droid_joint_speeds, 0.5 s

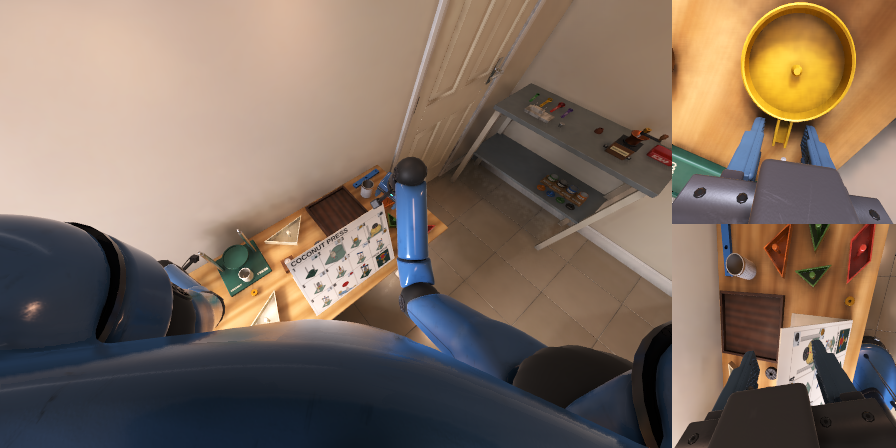R joints -14 20 105 0 -106 45, 580 -92 334, 32 8 -94, -48 -85 -24, 62. L joints 68 17 55 0 -71 89, 238 613 19, 0 0 -100, 39 92 0, 44. Torso joints 833. Base. Camera 96 11 962, 49 8 -87, 15 -99 0

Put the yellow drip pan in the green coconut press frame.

[0.00, 0.00, 0.00, 0.00, 0.00, 0.00, 0.34, 0.01, 0.00, -0.02, 0.02, 0.02, -0.01, 0.91, 0.000, 0.000, 0.000, 0.000]
